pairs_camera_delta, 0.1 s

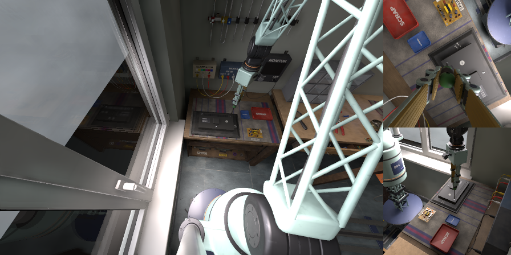R 316 -190 880, 0 54 84, -69 60 -39, 31. Camera 882, 0 -54 -84

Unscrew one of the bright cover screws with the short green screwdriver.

position x=+0 y=+1 z=-1 rotation rx=+0.0 ry=+11.1 rz=+17.2 grip=-30
